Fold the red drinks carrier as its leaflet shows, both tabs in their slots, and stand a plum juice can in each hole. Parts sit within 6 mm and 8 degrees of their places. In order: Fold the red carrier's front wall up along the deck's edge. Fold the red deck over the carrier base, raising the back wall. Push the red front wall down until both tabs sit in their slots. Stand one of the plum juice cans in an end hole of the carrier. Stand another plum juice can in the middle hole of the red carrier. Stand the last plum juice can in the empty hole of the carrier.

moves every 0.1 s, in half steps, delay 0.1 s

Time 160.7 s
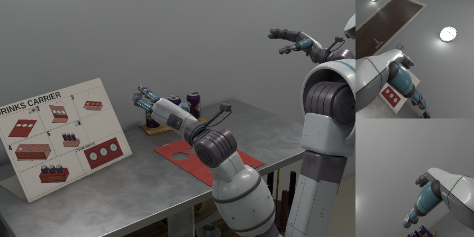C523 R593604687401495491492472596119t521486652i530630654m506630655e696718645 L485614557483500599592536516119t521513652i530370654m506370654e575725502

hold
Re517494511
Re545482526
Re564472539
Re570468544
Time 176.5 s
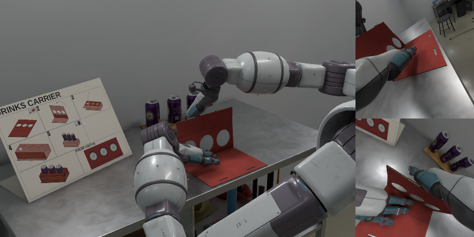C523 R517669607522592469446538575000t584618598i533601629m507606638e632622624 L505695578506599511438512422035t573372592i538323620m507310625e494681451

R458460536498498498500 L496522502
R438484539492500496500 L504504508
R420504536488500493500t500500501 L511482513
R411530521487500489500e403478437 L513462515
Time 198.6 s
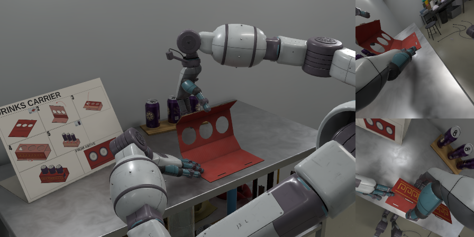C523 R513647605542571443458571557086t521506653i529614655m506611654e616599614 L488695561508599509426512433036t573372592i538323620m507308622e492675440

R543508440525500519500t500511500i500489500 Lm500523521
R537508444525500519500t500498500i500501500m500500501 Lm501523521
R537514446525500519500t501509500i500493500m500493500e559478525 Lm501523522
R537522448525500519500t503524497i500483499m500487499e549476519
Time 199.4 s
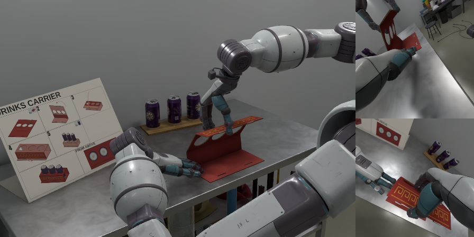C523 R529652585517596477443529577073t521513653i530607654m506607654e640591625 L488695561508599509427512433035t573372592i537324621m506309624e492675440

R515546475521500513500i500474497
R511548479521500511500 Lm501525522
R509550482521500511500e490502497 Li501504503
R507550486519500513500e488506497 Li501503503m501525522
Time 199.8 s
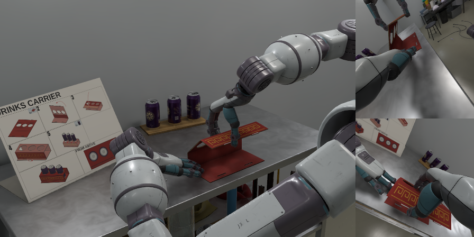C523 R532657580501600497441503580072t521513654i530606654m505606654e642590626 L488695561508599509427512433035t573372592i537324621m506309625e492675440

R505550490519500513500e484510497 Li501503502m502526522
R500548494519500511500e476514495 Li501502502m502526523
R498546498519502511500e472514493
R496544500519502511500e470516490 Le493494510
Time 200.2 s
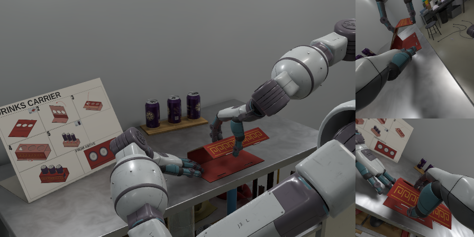C523 R533663578487598516442479579072t521514654i530606654m505606654e639589625 L488695561508599509427512433034t573372592i538324621m506310625e492675440

R496542502521500513500e470518490 Lm502527523e493490512
R496540502521500513500e467520488 Le493488510
R496542502521502513500e465522488 Le491490512
R492540504521502511500t503534493i500474498m501484498e459524484 Lm501528524
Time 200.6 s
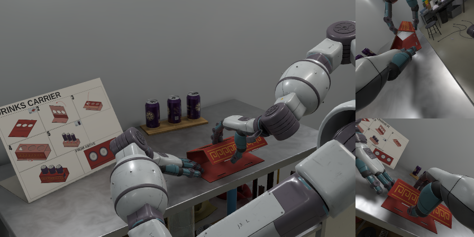C523 R533667578473590534446457573068t521517654i530606654m505606654e633591622 L488695561508599509427512433035t573372592i538324621m506309624e492675440

R492540506521502511500e459522482 Li500502502
R492532506514500507500
hold
hold
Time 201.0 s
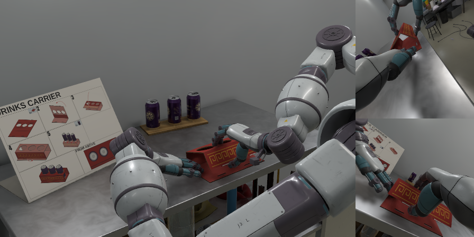C523 R532671579463579549453439564064t521520653i530605654m506605654e625594619 L488695561508599509426512433034t573372592i538325621m507310625e492674440

Li500500501
Lm502528524
R496514504492502494500t502519497i500484499m500491499
R498514496492504492500t500503500i500497500m500498500 Li500500501
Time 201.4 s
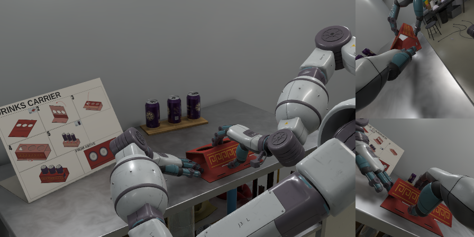C523 R532671579462579549453438563065t521520653i530605654m506606654e625594619 L488695561508599510426512433035t573372592i538324621m506310625e492674440

R500510492487504487500t500499500i500501500m500501500 Li501500500m502529524
R498506492479502483500 Li500501501
R498498496471502478500t501501500m500499500e535494520 Li500502502
R498494498467500474500i500499500m500499500 Li500501500m501529525
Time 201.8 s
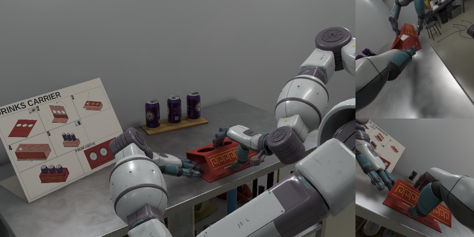C523 R533672577467583545451445568072t520516654i530609654m506609654e626595619 L488695561508599510426513433035t573372592i538323620m507310625e492674440

R498492500465500472500t501500500i500501500m500501500e539492518 Li500499499
R498492500463500474500t502494499i500504500m500505500e537494516
R496492502467500476500t502489499i500506501m501507500 Li500499499
R494494504t502489499i500505501m501506500
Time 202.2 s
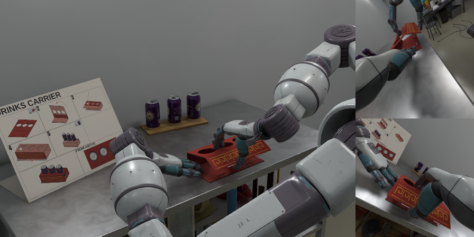C523 R535670575482595526444469577081t520512653i530613654m505613654e633594623 L488695561508599510427513433036t573372592i538323620m506309625e492675440

Rt500494500i501504501m501505500 Lm501530525
Rt499500500
Rm500501500
Ri500498500m500499500
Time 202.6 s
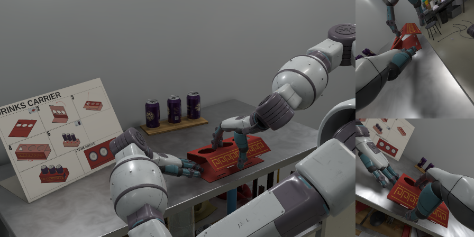C523 R535669574487598518443478579096t522503653i530620655m506620654e635593624 L488695561508599510426513433035t573372592i538323619m506310625e492675440

Ri500497500 Lm501531525
Ri500497500m500498501
Ri499497500
Ri499497500m500498500
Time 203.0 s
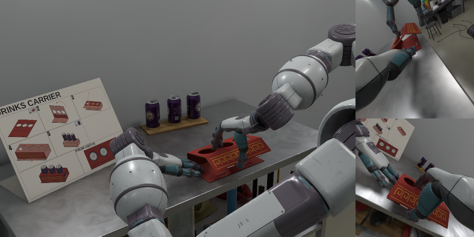C523 R535669574487598517443478579094t521504653i530618655m506619654e635593624 L488695561508599510426513434035t573372592i538323619m506310626e492675440

hold
hold
Ri500498500m499499500
R496502504494500496500t500504500i500499500m500497500
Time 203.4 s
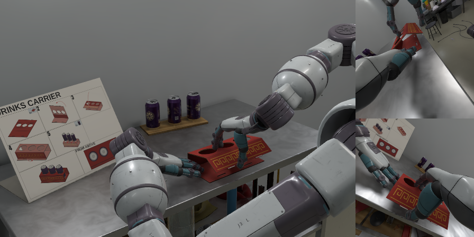C523 R535669574487598517443478579092t521504653i530616654m506617654e635593624 L488695561508599510426513434035t573372592i538323619m506310626e492675440

R496498504487500489500t500508500m500494500
R494494506483502487500t500511500m500491500
R492496506487502489500t500512500m500501500
R492500508492500494500t500511500
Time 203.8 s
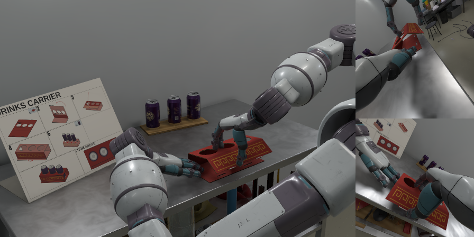C523 R535668574492599511442487580083t521511653i530615654m506613654e637593625 L488695561508599510426513434035t573372592i538323619m506311626e492675440

R492502508t500510500
R494504508t500508500
R494506508t500507500
R493506510t500497500i500497500m500498500
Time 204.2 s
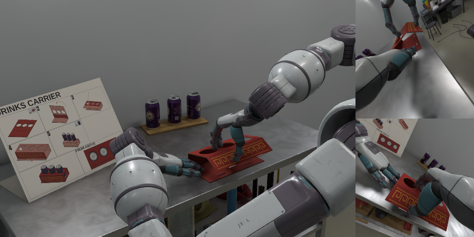C523 R534667575494600508442490581072t521523653i530615654m506615654e638594625 L488695561508599510426513434035t573372592i538323619m506311626e492675440

R491508510502500502500t501509499i500487501m500493500e498498498
R494512508506500504500t502523494i500478500m500487499e494496496
R494514506512500509500t503535490i499473499m500485499
R496514504517500511500t503529490i499476497m500486498
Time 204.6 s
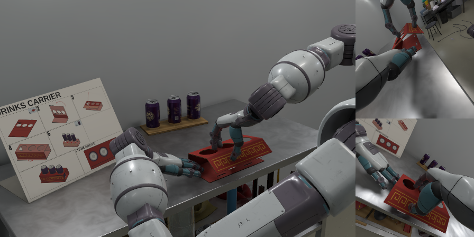C523 R533668576493599510442488580055t522532652i530606655m506609654e638593625 L488695561508599510426513434035t573372592i538323619m506311626e493674440

R496516504523502515500t502518495i500483497m500487499 Lm501530524
R496518504525500517500t500506500i500492498
R496520504525500517500t499498503i500499500m500497500e475502489
R494518504525500517500t499491504i500506501m500502501e473502489
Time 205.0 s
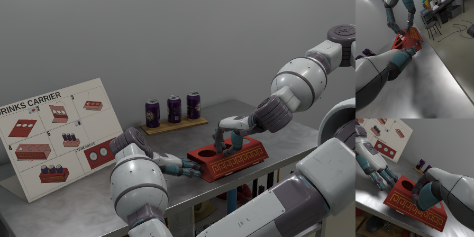C523 R533669577483596523444471578008t524558645i529582652m506592653e634594624 L488695561508599510426513433035t573372592i538323619m506311626e493674440

R494516504523500517500t497466508i501506502m500496502e469502484
R494516504521500515500t497463507i501504502 Lm501529524
R494510506515500511500t497465505
Rt499479501
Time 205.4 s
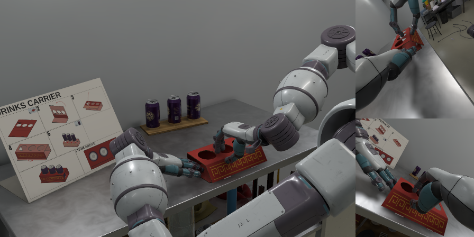C523 R532672578472588538448453572036t522532653i530587654m506589654e629594621 L488695561508599510426513434035t573372592i538323619m506310625e492675440

hold
Rt500502500
R498504502t501513500 L498504502500500500500
Rt501515500
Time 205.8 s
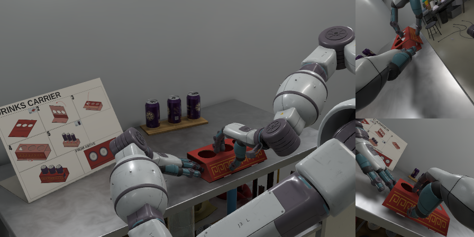C523 R532672578470586541449450570054t521513654i530588655m506588654e628595620 L488695561508599510426513434035t573372592i538323619m506310625e492675440

Rt501513499 Lm501525520
Rt500510499 L498512498m500519514
Rt500508499m500498500 Lm500517512
Lm500514510
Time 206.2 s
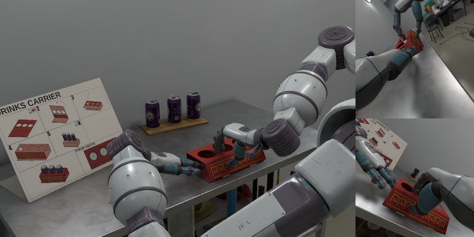C523 R532672578470586541449450570040t521527653i530588655m506589655e628595620 L488693562511598515427518434030t573372592i538322619m507321637e493676439

Rt500505499m500497499 Lm501512509
hold
Lm500511509
Rm501497499 Lm500509508
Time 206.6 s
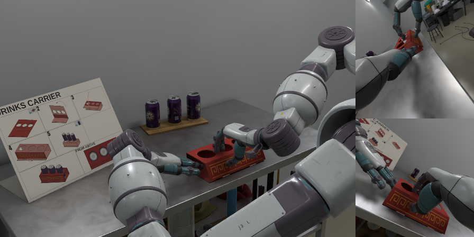C523 R532672578470586541449450570037t521530653i530588655m506588655e628595620 L488693562511598514427518434030t573372592i538322619m507320636e493676439

R498502502502500502500 L498516498487500509500m500508506
R498500502508500506500t500502500m501497499 L496522494481500513500m500506505
R498500500513500511500 L494528492475500519500m500505505
R498506500515500511500t501500500m500499500 L494534492471500521500m500508508
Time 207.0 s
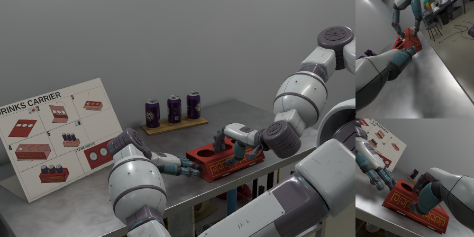C523 R532671578468584544451446568035t521532653i530588655m507586654e627595620 L487694561509599511427514433033t573372592i538322619m506314630e493675439

R498510500517500513500t501499501m499501501e473502487 L496536494471500519500m500509509
R498514500517500513500m499502501 L500536496475502517500
R498512502513500511500t501498501
R498508502508500504500 Li500502503m500516517
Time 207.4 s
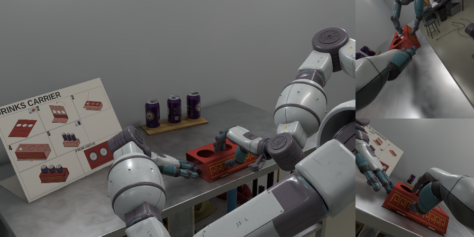C523 R532672578461576553456434561036t521531653i530588655m506587654e622596618 L486695559506600506427509433038t573372592i538321617m506306620e491673440

R498504504 Li500503503m500517518
Rt501498500 Lm500518519
Li500502502m500518519
Li500503504m500519519
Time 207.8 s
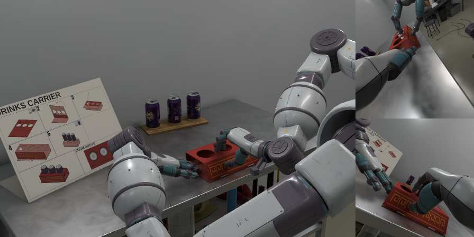C523 R532672578460574554456433560037t522530654i530588655m506587654e621596617 L486695559506600507427509433038t573372592i538321617m506307621e491673440

R496500506496500498500 Li500504504m500520520
R494496508490500493500t500499500 Li499504505m500520521
R493496512488500491500
R491502514488500491500 Lm500521521
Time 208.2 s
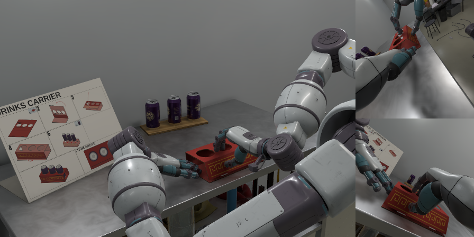C523 R531671578462577552455436562039t522528653i530588655m506587654e622596618 L486695560506600507426509433037t573372592i538322618m506307622e491673440

R491506514490500493500e514492507 Li500504504m500522522
R491508512492500496500 Li500504504m501523522
R493506510 Li500504504
Rt499501499 Lm501524522
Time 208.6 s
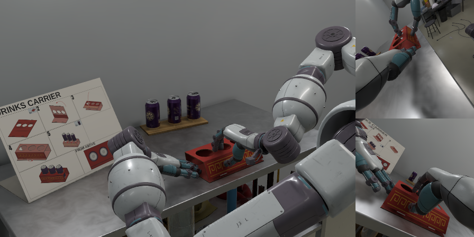C523 R530672580466581547452442566039t522528653i530588655m506587654e625595619 L486695560506600507426510433036t573372592i537323619m506308623e491673440

Lm501524523
Lm501525523
Rt499501500 Li500503504
R496504506
R493504510 Li500503503m501526523
